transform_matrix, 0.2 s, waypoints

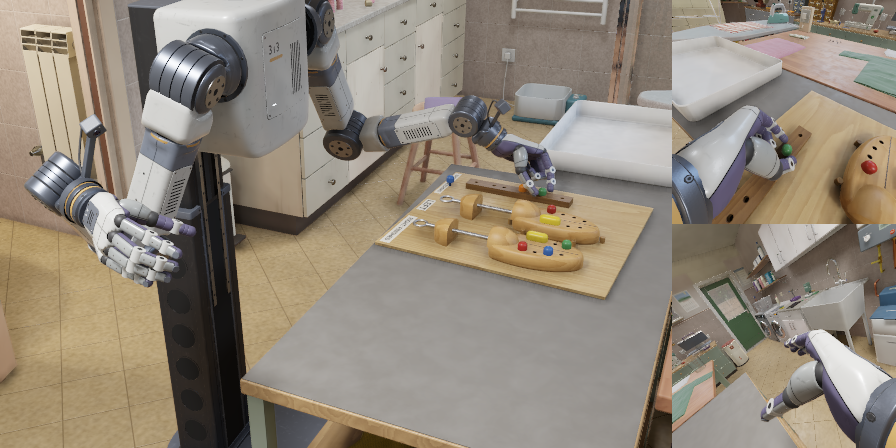R 224 -513 253, 87 31 -38, 40 -90 18, 96, tips 15 -12 123, 21 106 124, 4 106 125, -13 107 122, -28 104 102. L 564 331 36, 49 -42 -76, -66 -75 0, 13, tips 15 -27 124, 15 -66 125, 6 -43 74, -10 -40 66, -22 -39 60. Base. Camera 788 -1280 725, -36 82 -44, 92 39 -3
right matrix: 0.287 0.398 0.871 0.224 0.307 -0.900 0.310 -0.513 0.907 0.179 -0.381 0.253; gripper: 0.096; thumb: 0.015 -0.012 0.123; index: 0.021 0.106 0.124; middle: 0.004 0.106 0.125; ring: -0.013 0.107 0.122; little: -0.028 0.104 0.102
left matrix: 0.577 -0.657 0.485 0.564 -0.502 -0.754 -0.424 0.331 0.644 0.000 -0.765 0.036; gripper: 0.013; thumb: 0.015 -0.027 0.124; index: 0.015 -0.066 0.125; middle: 0.006 -0.043 0.074; ring: -0.010 -0.040 0.066; little: -0.022 -0.039 0.060
base: 0.000 0.000 0.000

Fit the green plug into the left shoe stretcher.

left matrix: 0.577 -0.657 0.486 0.565 -0.502 -0.754 -0.423 0.331 0.644 0.000 -0.765 0.037; gripper: 0.003; thumb: 0.015 -0.034 0.124; index: 0.015 -0.059 0.125; middle: 0.006 -0.044 0.074; little: -0.021 -0.039 0.060
